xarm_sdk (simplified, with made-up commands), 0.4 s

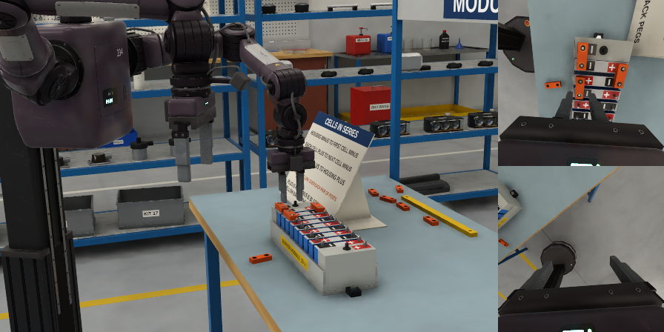R 452 -382 365, 0 0 -100, 0 -100 0, 110. L 512 168 148, 0 0 -100, 87 49 0, 31. Base. Camera 815 -1436 638, -24 94 -24, 97 24 -3
right.set_servo_cartesian([452.4, -382.4, 365.2, -179.9, 0.0, 0.0])
right.set_gripper_position(850)
left.set_servo_cartesian([512.1, 168.5, 148.1, 179.8, 0.0, 119.0])
left.set_gripper_position(238)
base.move(0.0, 0.0, 0.0)

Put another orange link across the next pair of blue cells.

right.set_servo_cartesian([455.4, -378.7, 365.2, -180.0, 0.2, 0.0])
left.set_servo_cartesian([514.7, 171.1, 147.1, 180.0, 0.0, 119.0])
base.move(45.6, 54.9, -4.0)
